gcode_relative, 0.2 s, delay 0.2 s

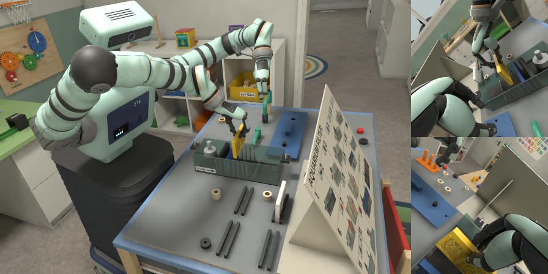R 516 93 908, -1 10 -99, 98 19 1, 5, tips 13 31 105, 19 48 105, 5 48 105. L 520 247 961, 0 0 -100, -50 86 0, 16, tips 13 -19 104, 13 -60 105, 6 -37 62. Base. Camera 886 -554 1364, -52 68 -52, 83 55 -11

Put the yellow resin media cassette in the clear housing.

T1 G91 G1 X0.0 Y-0.6 Z-7.0 A-0.9 B-0.2 C0.0 S0.0
T2 G91 G1 X0.0 Y0.0 Z0.0 A0.0 B0.0 C0.0 S16.6
